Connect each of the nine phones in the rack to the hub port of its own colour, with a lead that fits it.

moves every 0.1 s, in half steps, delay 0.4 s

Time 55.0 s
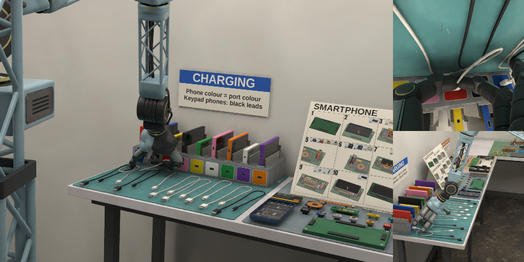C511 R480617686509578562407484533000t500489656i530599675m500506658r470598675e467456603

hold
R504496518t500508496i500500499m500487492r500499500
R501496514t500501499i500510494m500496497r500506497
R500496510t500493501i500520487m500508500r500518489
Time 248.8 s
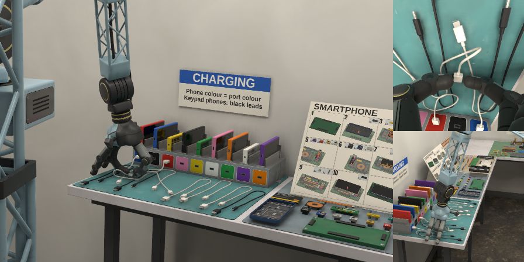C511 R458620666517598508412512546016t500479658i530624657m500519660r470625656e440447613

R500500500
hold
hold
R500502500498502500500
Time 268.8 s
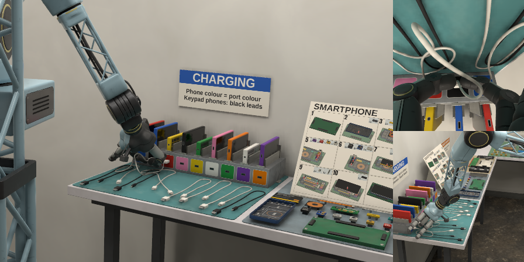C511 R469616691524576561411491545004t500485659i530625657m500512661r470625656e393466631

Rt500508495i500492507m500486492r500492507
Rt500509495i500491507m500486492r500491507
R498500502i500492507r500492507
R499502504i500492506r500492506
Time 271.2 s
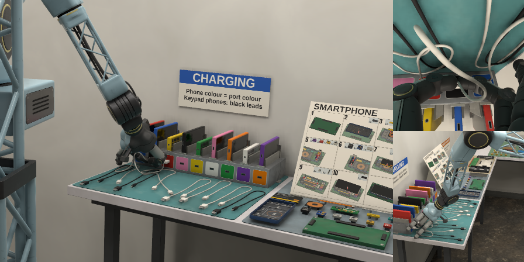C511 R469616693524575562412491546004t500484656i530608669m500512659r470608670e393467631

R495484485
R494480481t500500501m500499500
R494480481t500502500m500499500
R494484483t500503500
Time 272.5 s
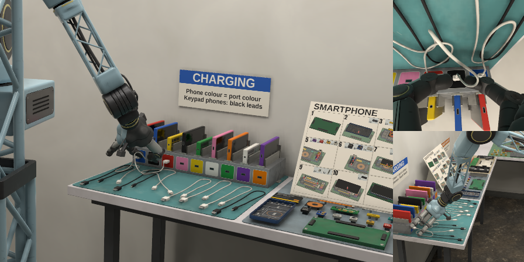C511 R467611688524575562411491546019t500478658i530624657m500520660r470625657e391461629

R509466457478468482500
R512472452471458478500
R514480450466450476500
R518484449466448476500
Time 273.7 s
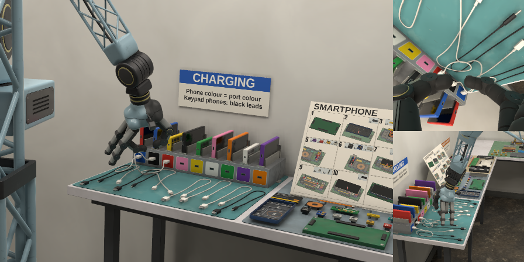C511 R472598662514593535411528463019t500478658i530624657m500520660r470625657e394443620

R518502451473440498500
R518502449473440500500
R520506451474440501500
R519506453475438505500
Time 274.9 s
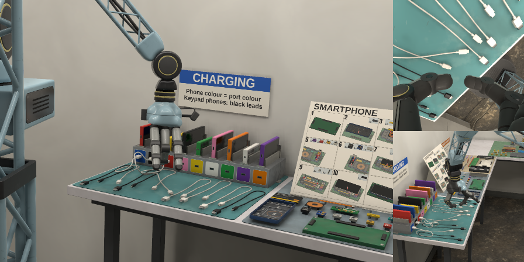C511 R483601629498599487528489405019t500478658i530624657m500520660r470625657e405451624

R511520467485448524500
R509524474488456521500
R506526482493472514500
R502524491497488507500
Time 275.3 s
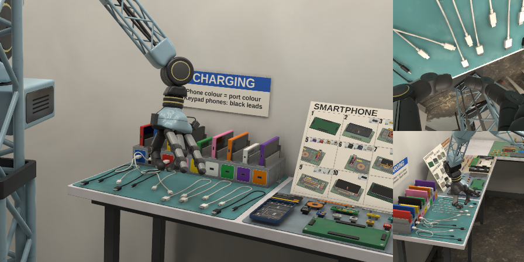C511 R486604619492596472570485430019t500478658i530624657m500520660r470625657e414455625

R501514496
hold
hold
R500500500
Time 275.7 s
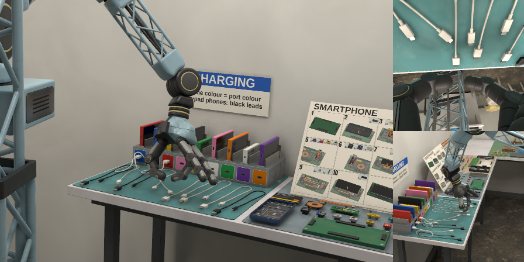C511 R488608614489592463587491452019t500478658i530624657m500520660r470625657e419459626

R500502500
R500506500
R498514500498498500500
R498524500
R496532501500498500500
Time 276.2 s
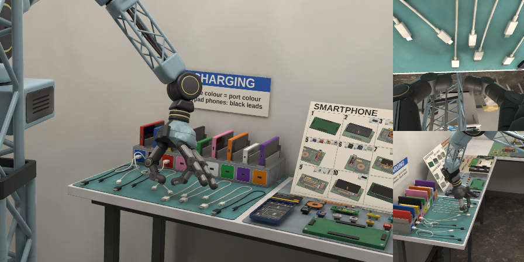C511 R488610614488592462588492453019t500478658i530624657m500520660r470625657e420461627

R498534500
R500532500
R500524500
R500518500
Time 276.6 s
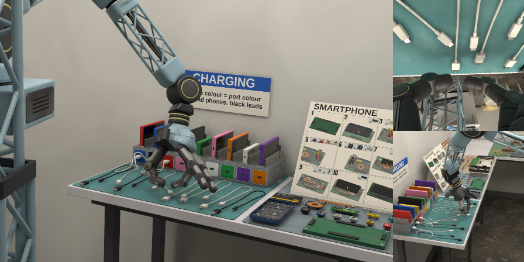C511 R488613614489591461588491454019t500478658i530624657m500520660r470625657e421464628

R500510500
hold
hold
Rt500502501m500496500
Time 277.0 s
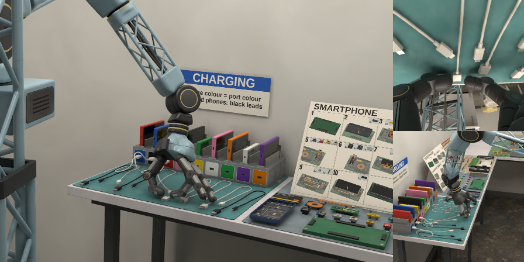C511 R488620614489592461589491454019t500478658i530624657m500520660r470625657e422469629

R500504500500500498500t500503501m500495500
Rm500495500
Rt500503501m500495500
Rt500503501m500495500
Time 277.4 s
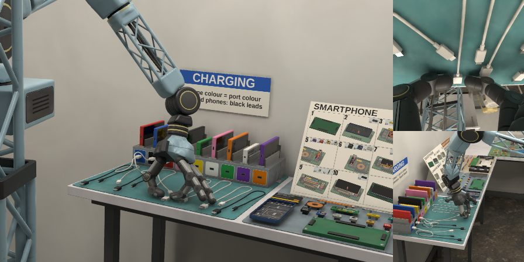C511 R488621614489592462589492454018t500479657i530624657m500520660r470625657e423469629

Rt500503501m500499500
Rt500501499i500499501m500496497r500499501
Ri500497503m500495496r500494505
R502506498t500502499i500496504m500493497r500493506
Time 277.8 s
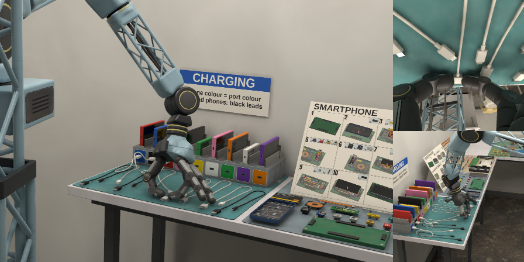C511 R487621614489592462589492455009t500481658i530624657m500514661r470625657e422469629

Rt500503499i500494505r500492506
Rt500504499i500492506m500493497r500492506
Ri500492506m500492496r500492506
R500500500498500500500t500505498i500492506r500492505
R500496500495500503500t500506498i500492506m500491495r500492505
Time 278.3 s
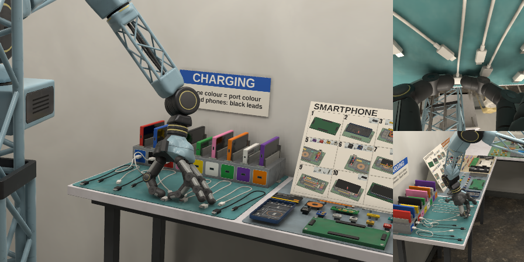C511 R488621614489592462589491455009t500481657i530622659m500513660r470619661e422469629

R500490500491500504500i500492506m500490495r500493504
R498484500489500506500t500507497i500492506r500493504
R500480502489500506500i500492505m500488494r500493504
R502478500489500506500i500492505m500489494r500493504
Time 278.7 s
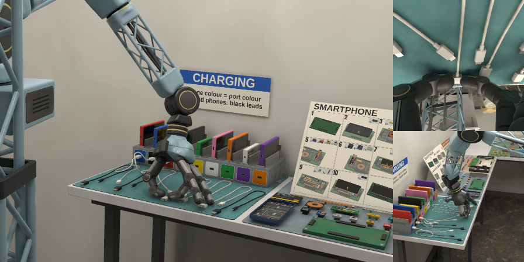C511 R488620614489591461589491455009t500481658i530618662m500513660r470609668e422469629

R500480500489500506500t500505498i500492505m500492497r500494503e491516506
R500484500491500504500t500504498i500492505m500494497e486522509
R500492502495500503500i500492504m500493497e486522509
R500496502i500495502m500494497e487516507
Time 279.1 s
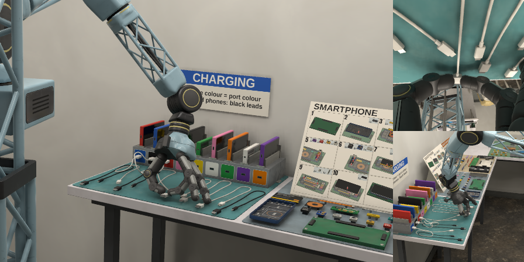C511 R488617614486588454589491455008t500481658i530609669m500513660r470601673e421471630

R500498498498500500500i500497501r500501500
hold
R500500500
hold
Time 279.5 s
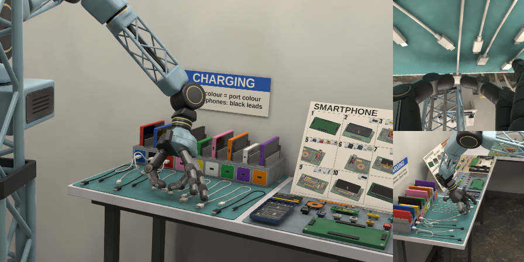C511 R488614614483585450589491456008t500481658i530599674m500513661r470597675e418475632

hold
hold
R501486504t500506496i500503499m500490494r500502498
R500472510500504500500t500510495i500502499m500485491r500502499
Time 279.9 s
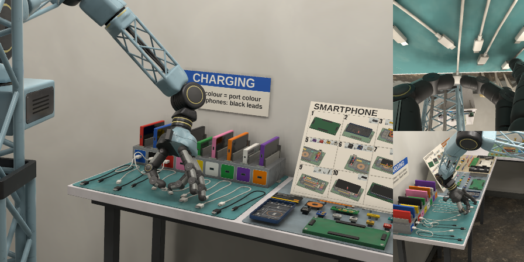C511 R488614614483584449589491456008t500481658i530597675m500513661r470598675e417476632

R500468520502516500500t500510494i500499500m500484490r500500499
R504472528504532499500t500511494i500497501m500483490r500498501
R505476534504550499500t500512493i500497501m500482489r500497502
R504480538506564499500t500514492i500498501m500479487r500497501
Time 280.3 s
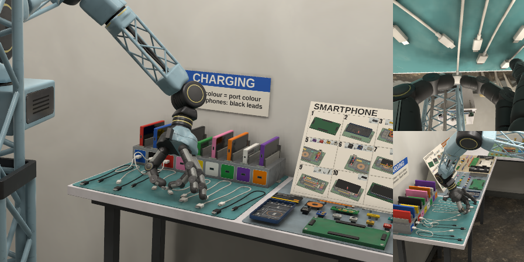C511 R488611615483584449589491455008t500481658i530599674m500513661r470599674e417474632

R502486538507570496500t500516490m500476484
R502490540507572496500t500517490m500475483
R502494538505574495500t500518489i500501500m500474482r500502500
R502496538505574495500i500502499m500473482r500503499
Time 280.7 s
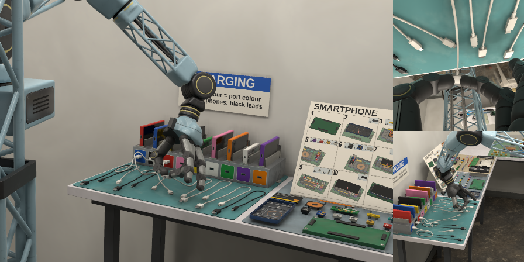C511 R488606621471586458573491432008t500481659i530597675m500512661r470597675e421472630

R500498539505572495500t500519488i500503499m500473481r500503499
R500498541505572493500m500472481
R500500541503572493500t500520487e491486498
R498502541500572492500t500520486m500471480e484486499
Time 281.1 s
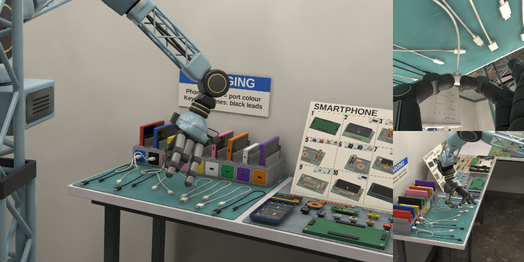C511 R488604631457589484521493402008t500481659i530597675m500512661r470597675e431469627

R498504539500572492500e477480499
R498506541500572492500t500521485i500499500m500470478r500499500e471480500
R498506541498570492500e464486504
R499508543496570493500t500522484i500498501m500469477r500499501e457492507
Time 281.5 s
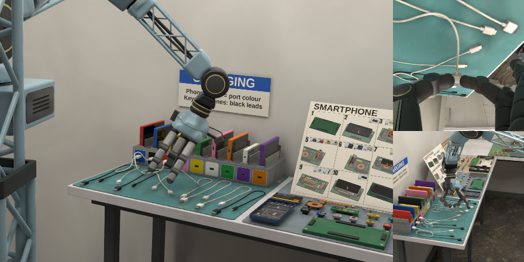C511 R488604641460591508467494406008t500481660i530599674m500512661r470598675e429465626

R499510543496570493500e453496508
R499512545496570493500i500498501m500468476r500498501e449498509
R498514547495570495500e445506512
R498514549495570495500
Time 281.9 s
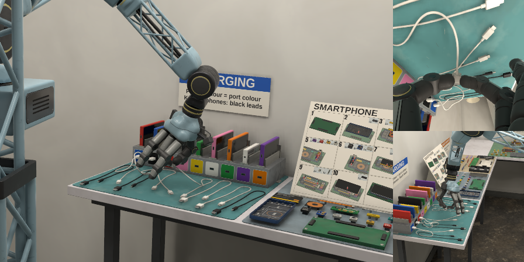C511 R489606651474593525423496436008t500481659i530598675m500512661r470597675e422463627

R502516549495566495500
R504516550495562497500i500499501r500499500
R507518554495554497500
R507520554495544497500
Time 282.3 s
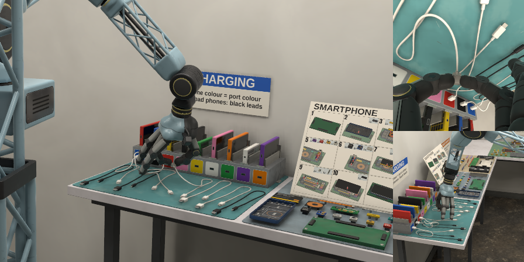C511 R489608660490595530403497478008t500481660i530596676m500512661r470595676e414463628

R510518547498526498500t500523484i500499500m500467475
R513512540
R509508523
R502502512t500522485i500499500m500470478
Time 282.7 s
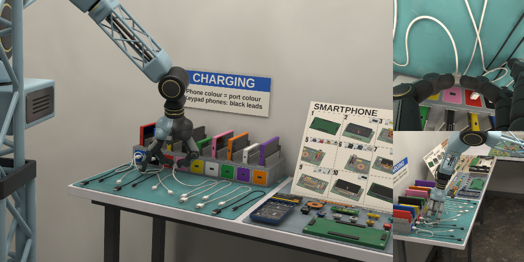C511 R491612672506596527403499525008t500481660i530595676m500512661r470594676e403470632

Rt500524484m500467475
hold
Ri500505498r500504498
R497500507500506500500i500516491r500518491
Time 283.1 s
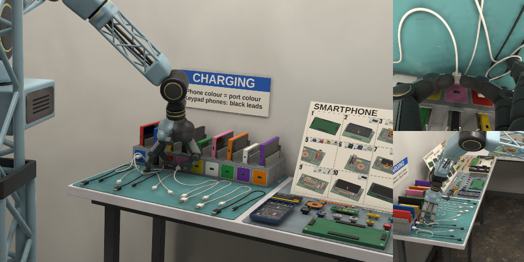C511 R493614676507596526404499527007t500481660i530594676m500512661r470594676e404473633

Ri500519489r500519489
Ri500519488r500519489
Ri500515490r500519489
Ri500511492r500519489
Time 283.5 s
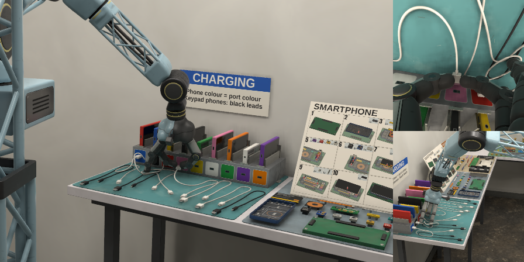C511 R493614677507596526404499527007t500481660i530599674m500512661r470594676e404473633

Ri500509493
Ri500507495r500519488
hold
hold
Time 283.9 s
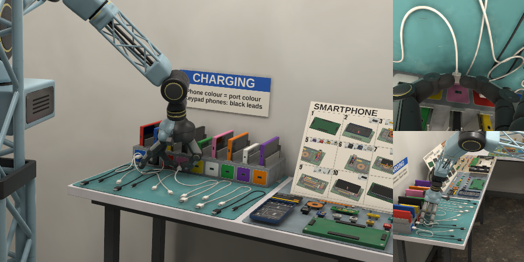C511 R494615676507596526404500527007t500481661i530620661m500512661r470599674e404474633

R495496507
R496496503
R496494499
R493490497
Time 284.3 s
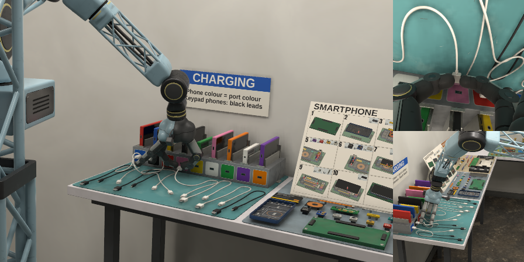C511 R494615676507596526404500527007t500481661i530626656m500512661r470599674e404474633

R492484493r500518488
R492480491
R492480491r500517486
R496484493r500511490
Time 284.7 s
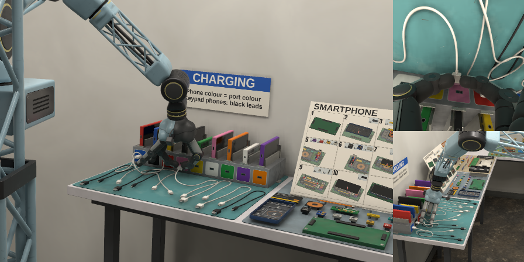C511 R494614676508596526404500528007t500481661i530625656m500512661r470604671e404473633

R501488494r500506495
R501492496r500501500
R500496498
hold
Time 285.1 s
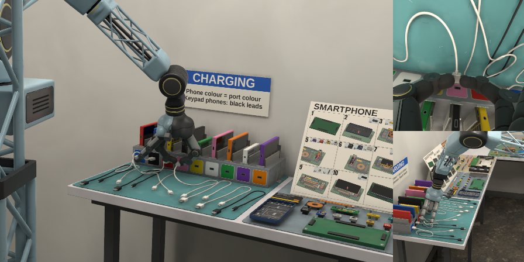C511 R493610674507596526404499529007t500481661i530625656m500512661r470625656e403469632

hold
hold
hold
hold
hold
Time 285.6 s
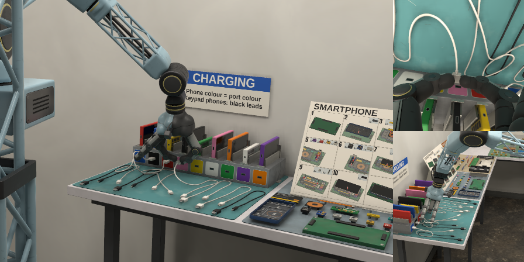C511 R493609673507596526404499529007t500481661i530625657m500512661r470626656e403468632

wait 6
R502500491500498502500
R505502483502496502500
R508506472505494503500
R511512465507492505500
R516518460507492505500
R516524462507492505500e538508498
R514526468505494503500
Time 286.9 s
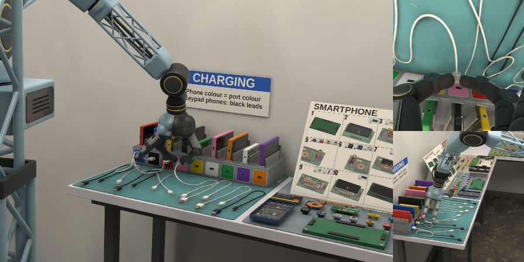C511 R493609672506596527404498528007t500481661i530625657m500512661r470626656e404468631

R512528477505496503500
R507524486
R504520491
R501514496
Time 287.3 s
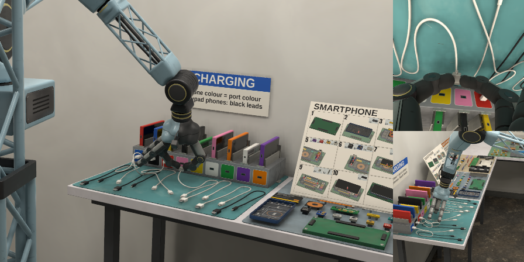C511 R496614663501595532402494521007t500481661i530625657m500512661r470626656e414468630

R500510498
R502506498
R500504498500498500500
R500506498
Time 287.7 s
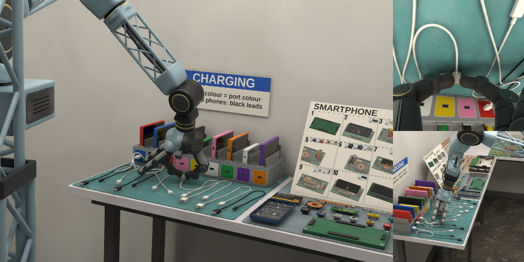C511 R498618660500594534402492520007t500481661i530625657m500512661r470626656e418471631

R500508498
R500510498
R500512498
hold
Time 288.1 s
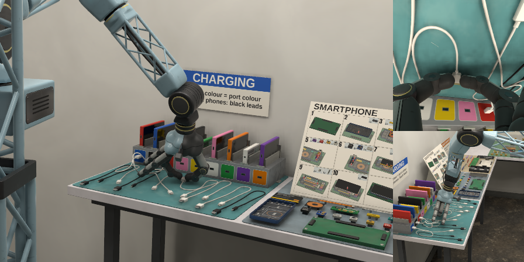C511 R498619660500594534402493519007t500481660i530625657m500512661r470626656e418472631

R500514498
hold
hold
R500510498t500513493i500501499m500481489
